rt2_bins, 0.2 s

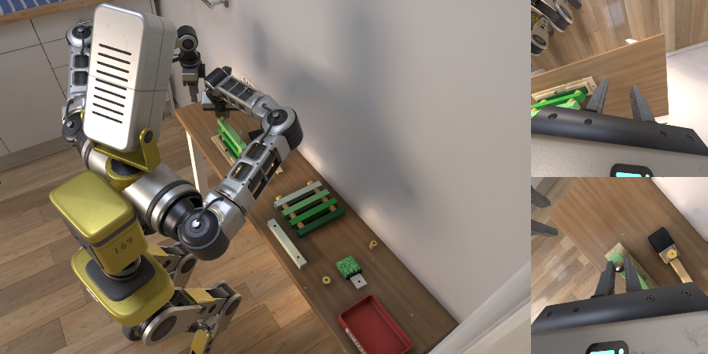R 455 158 140, 30 29 -91, 69 -72 0, 17. L 461 304 141, 0 0 -100, 72 69 0, 38. Base. Camera -201 -595 973, 50 43 -76, 67 -74 2

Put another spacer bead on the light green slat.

0 128 128 120 128 128 128 255 128 128 128 128 128 128 167 128 128 128
